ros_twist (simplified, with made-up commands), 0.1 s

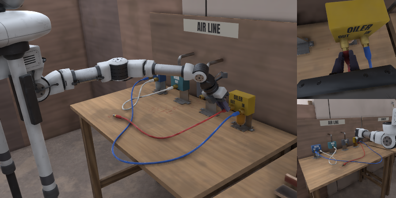R 808 -571 113, 43 -33 -84, -33 -92 20, 15. Camera -366 -1059 680, 73 58 -37, 60 -80 -8

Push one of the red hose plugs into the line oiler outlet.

twist: {linear: {x: 0.015, y: -0.004, z: 0.002}, angular: {x: -0.01, y: 0.03, z: -0.04}}
gripper: {position: 0.031}
